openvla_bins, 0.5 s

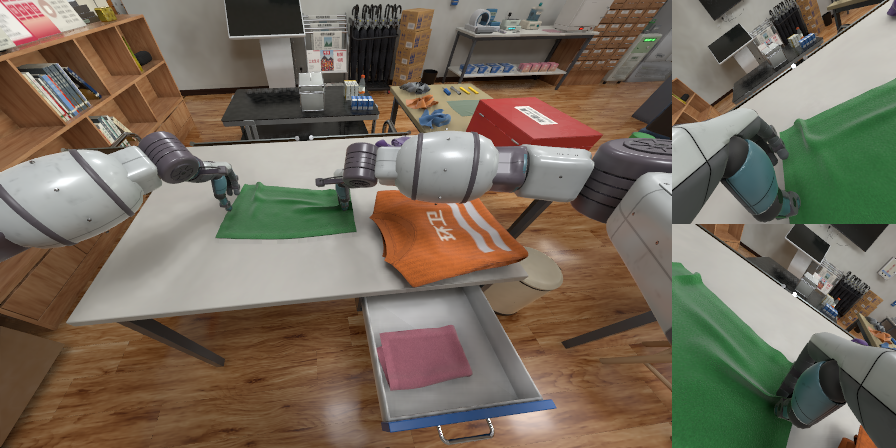R 24 -71 754, 0 66 75, -13 -75 65, 0, tips 19 44 154, 25 65 155, 6 64 154. L -341 -84 726, 1 66 75, 6 75 -66, 52, tips 22 -22 153, 30 -94 155, 6 -95 154. Base. Head -6 49. Camera 1349, 0 -66 -75

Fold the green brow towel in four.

128 128 128 128 128 128 0 128 128 128 128 128 128 128 128 128 129 130 131 128 128 130 111 128 128 128 128 128 128 128 128 128 128 128 128 128 128
